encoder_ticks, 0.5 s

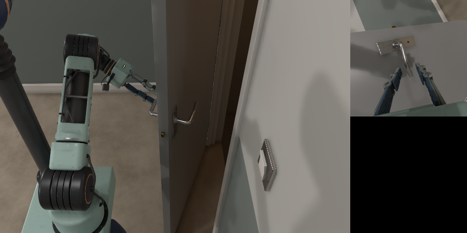R joints -87 57 13 76 -61 91 51, 210 519 1032, 82 -28 -50, -47 17 -86, 48. Torso joints 435. Camera 281 -420 1896, 1 69 -72, 100 -2 0
1062,2695,2198,2913,1352,3087,2631,48,435

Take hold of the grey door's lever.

1081,2698,2189,2935,1341,3057,2638,41,435
